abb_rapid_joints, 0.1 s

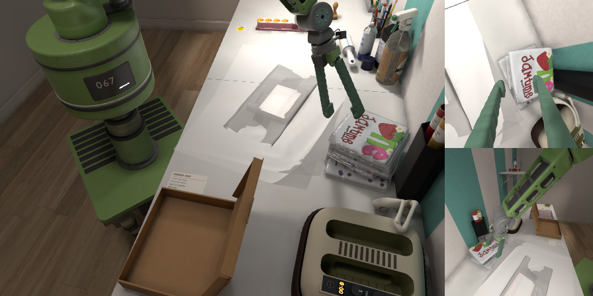R joints -53 71 68 144 -23 -26, 617 598 130, 40 15 -90, 85 30 43, 80. Torso joints 139. Camera 1127 -90 886, -60 29 -75, 52 85 -9
MoveAbsJ [-52.7,71.1,67.7,144.1,-23.0,-25.9], vmax, fine, tool0;
g_MoveTo 80.3;
Set_torso [139.2];

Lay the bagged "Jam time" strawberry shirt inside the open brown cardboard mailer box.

MoveAbsJ [-52.8,72.6,66.0,142.7,-23.4,-24.3], vmax, fine, tool0;
